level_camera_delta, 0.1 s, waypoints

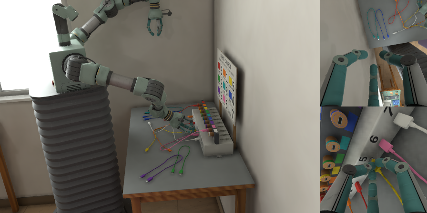R 127 861 1657, 80 60 4, -60 80 -1, 4, tips 0 -3 144, 13 4 145, -13 4 145. L -47 374 2043, 0 100 0, 37 0 -93, 30, tips 0 23 147, 20 -11 147, -20 -11 147. Camera 902, -3 39 92, 100 7 0

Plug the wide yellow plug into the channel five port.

R503500500500500500496t500501500i480497489m519497490 L501501500500500500501t500501499i501500500m500500500
